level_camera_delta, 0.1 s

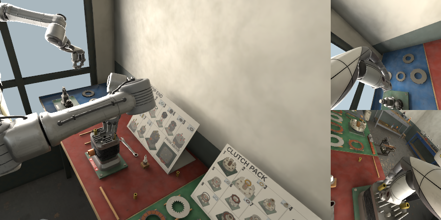R -157 711 787, -1 100 -2, -9 -2 -100, 11, tips 16 32 134, 17 71 136, 7 47 81, -11 43 71. L -417 588 1164, 0 100 0, -40 0 -91, 0, tips 19 -44 122, 19 -58 123, 7 -47 74, -11 -45 65. Base. Camera 1757, 6 58 82, 99 -11 0

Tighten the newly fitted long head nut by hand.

R500501496500500500498t500502501i500497500m500500500r500500500 L500500500t501498499i500503499m500500500r500500501 B500500500
